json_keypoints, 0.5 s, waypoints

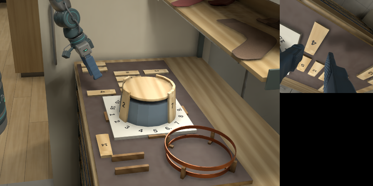R 525 56 97, 38 5 -92, -28 96 -6, 48. Base. Camera 481 -1285 701, 16 87 -46, 99 -15 5
{"arm": {"points": [479.4, 49.7, 207.5, 534.7, 23.6, 98.7, 515.4, 88.9, 94.6]}, "base": [0.0, 0.0, 0.000]}

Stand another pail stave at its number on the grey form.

{"arm": {"points": [549.0, 207.7, 192.0, 535.7, 175.3, 72.2, 527.4, 243.0, 74.3]}, "base": [0.0, 0.1, 0.000]}
